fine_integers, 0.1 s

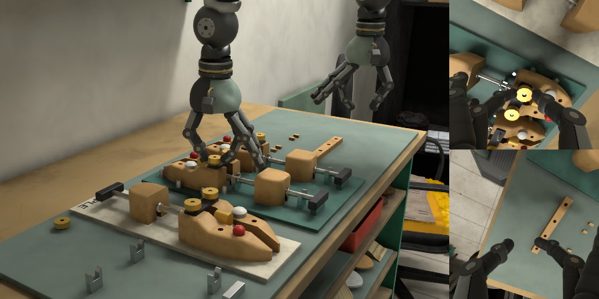R 379 -282 1037, 0 0 -100, 85 52 0, 31, tips 0 -25 145, 23 102 130, 0 23 146, -23 103 129. L 540 60 990, 1 0 -100, 93 36 1, 20, tips 0 20 145, 23 -87 141, 0 -17 146, -23 -79 145. Base. Camera 52 790 1320, 51 -79 -34, -84 -54 1
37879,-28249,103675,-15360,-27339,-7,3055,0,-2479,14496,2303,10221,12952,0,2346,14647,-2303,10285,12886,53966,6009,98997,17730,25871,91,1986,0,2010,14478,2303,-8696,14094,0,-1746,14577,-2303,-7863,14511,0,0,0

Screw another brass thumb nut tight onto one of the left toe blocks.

37894,-28257,103668,-15363,-27340,-9,3088,0,-2521,14506,2303,10162,12958,0,2358,14642,-2303,10276,12896,53977,6054,99018,23735,20506,66,533,0,930,14144,2303,-8296,14294,0,-303,14038,-2303,-7803,14545,-1,1,1
